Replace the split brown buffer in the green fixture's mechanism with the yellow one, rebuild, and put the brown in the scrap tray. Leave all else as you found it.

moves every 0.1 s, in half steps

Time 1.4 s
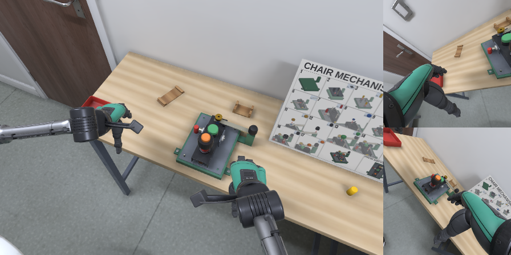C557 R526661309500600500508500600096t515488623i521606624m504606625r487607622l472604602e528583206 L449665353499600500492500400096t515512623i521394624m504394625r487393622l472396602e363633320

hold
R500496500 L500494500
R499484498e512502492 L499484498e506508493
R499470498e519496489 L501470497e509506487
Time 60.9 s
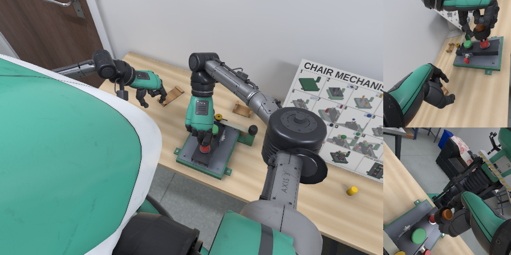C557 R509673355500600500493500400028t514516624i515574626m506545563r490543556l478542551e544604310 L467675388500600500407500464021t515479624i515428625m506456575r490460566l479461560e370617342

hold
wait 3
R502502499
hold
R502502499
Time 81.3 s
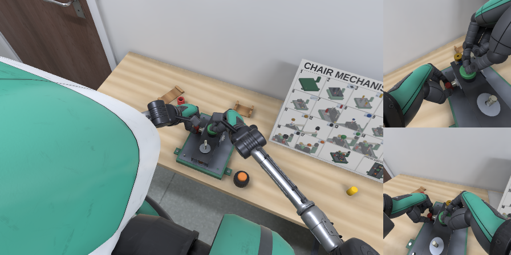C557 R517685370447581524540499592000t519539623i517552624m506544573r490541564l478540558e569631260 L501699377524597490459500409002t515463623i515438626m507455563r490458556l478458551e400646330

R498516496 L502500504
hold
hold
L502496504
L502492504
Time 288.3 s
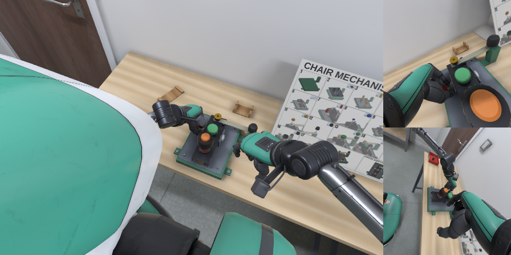C557 R534655322500600501442499582043t515507624i515586626m506543574r490540566l479539559e584591228 L504698376523597489461499408004t515466625i515438626m506456574r490460566l479461560e404648327

Lt501486495i503519494m500500497r500500497
Lt501484495i503520493m500500497r500500497l501500497
Lm500500497r500500497
Li503518493m500500497r500500497l501499497
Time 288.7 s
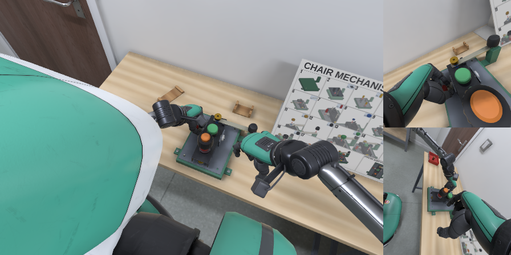C557 R534655322500600500442499582043t515507624i515586626m506543574r490540566l479539559e584591228 L504698376523597489461499408002t515466624i516440626m506456571r490460563l479461557e404648327

Lm500500497r500500497
Lm500500497r500500497l500500498
Lm500500497r500500497l500500498
L503500497
L507498495m500500497r500499498l500499498
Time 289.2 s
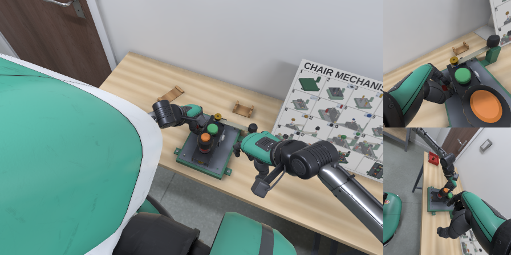C557 R534655322500600500442499582043t515507624i515586626m506543574r490540566l479539559e584591228 L504698376523597489461499408002t515466624i516440626m506456566r490460559l479460553e404648327

hold
hold
Lm500499498r499499499l500499499
hold
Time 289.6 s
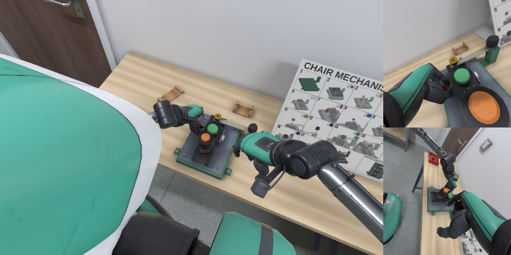C557 R534655322500600500442499582043t515507624i515586626m506543574r490540566l479539559e584591228 L505698376523597489461499408002t515466624i516441626m506455564r490459557l478459552e404648327

hold
Lt502485494r500499499
hold
L502500499
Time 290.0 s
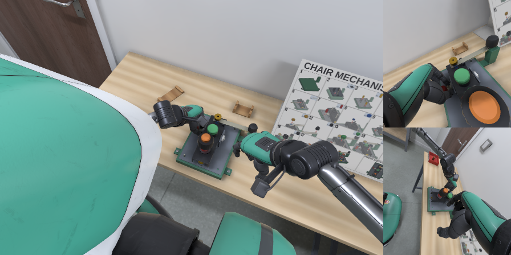C557 R534655322500600500442499582043t515507624i515586626m506543574r490540566l479539559e584591228 L505698376523597489461499408003t515466624i516441626m507455563r490458556l478458551e404648327

hold
hold
Lt502488496i502513495
Lt501496499i501505499
Lt500501500i500499500
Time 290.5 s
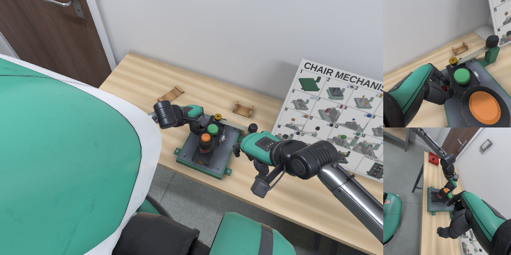C557 R534655322500600500442499582043t515507624i515586626m506543574r490540566l479539559e584591228 L505698376523597489461499408004t515466624i516440626m507455563r490458556l478458551e405648327

Lt500501500i500499500
Lt500502500i500499500
Lt500502500i500498500
Lt500506500i499494499m500500502r500501501l500501501
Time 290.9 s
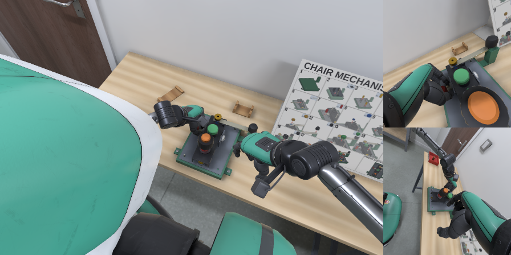C557 R534655322500600501442499582043t515507624i515586626m506543574r490540566l479539559e584591228 L505698376523597489461499408008t514469624i515437626m507455563r490458556l478458551e405649327

Lt500509500i499488499m500499504r500503503l500502504
Li500491499m500501505r500501506l500501503
Li500496500m500502507r500500505l501502504
L500496500m500502507r500501503l501502503
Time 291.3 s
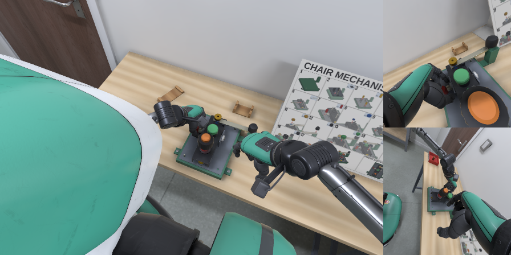C557 R534655322500600501442499582043t515507624i515586626m506543574r490540566l479539559e584591228 L505698376523597489461499408020t514477624i515428625m507456570r490460562l478461556e405649327

L498482501r500500502l501501503
L495464502r500500502
L488448503m500500501r500499503
L477438502r500500502l500500501
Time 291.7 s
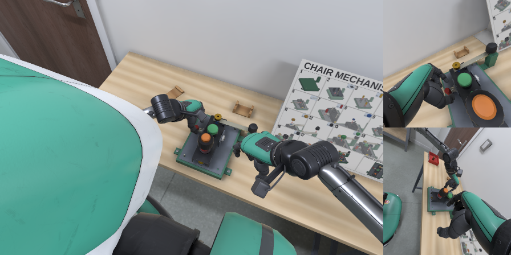C557 R534655322500600500442499582043t515507624i515586626m506543574r490540566l479539559e584591228 L503690376523597489461499408020t514478624i515428625m507457573r490460565l479461558e403648328

L455436496l500500501
L433442492r500500501l500500501
L416446489e417474500
L409448488e409466497
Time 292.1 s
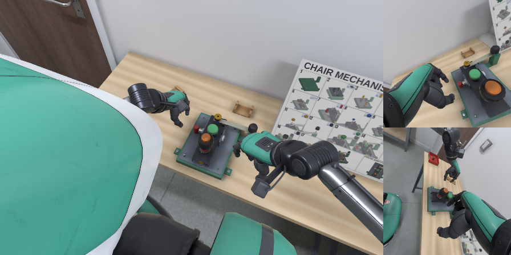C557 R534655322500600501442499582043t515507624i515586626m506543574r490540566l479539559e584591228 L489678374523597489461499408020t514478624i515428625m507457574r490460566l479461559e391644329

L409450488e410460494
L416454487
L432464491
L454476494
